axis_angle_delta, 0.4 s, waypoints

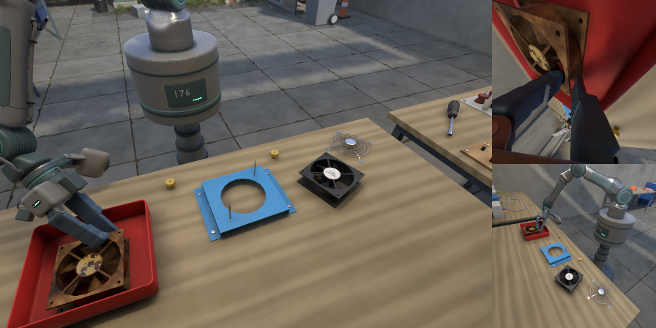R 650 -294 35, 55 47 -69, -84 30 -46, 21. Camera 1027 -149 503, -67 30 -68, 40 92 1

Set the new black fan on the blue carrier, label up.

position: -1.4 -1.0 3.7; rotation: -0.58 -0.79 0.18 0.1
